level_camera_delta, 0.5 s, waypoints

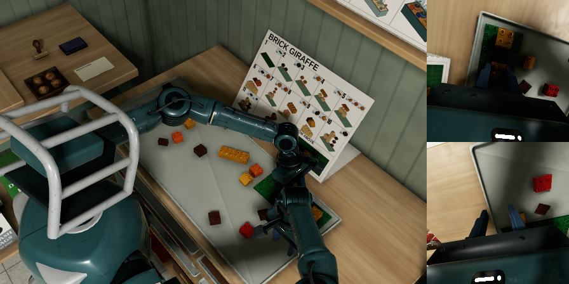R 176 1068 548, -1 100 0, -63 0 77, 43. L 231 1082 707, 23 94 -26, -75 0 -66, 30. Base. Camera 1140, -1 77 64, 100 1 0

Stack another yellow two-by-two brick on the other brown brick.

R500501500500500500500 L502514497500500500470 B500500500
